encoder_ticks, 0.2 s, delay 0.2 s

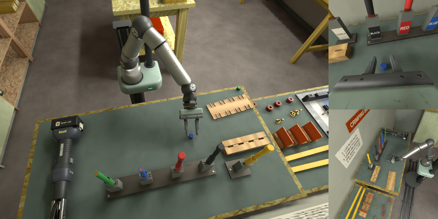R joints -30 25 4 102 -88 35 111, 648 255 1152, 84 -10 -53, -12 -99 0, 39. Torso joints 578. Base. Camera 958 38 1938, -51 12 -85, 21 98 1
1702,2330,2092,3214,1045,2442,3307,39,578,0,0,2048

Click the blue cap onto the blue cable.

1700,2333,2092,3215,1042,2443,3313,39,578,0,0,2048
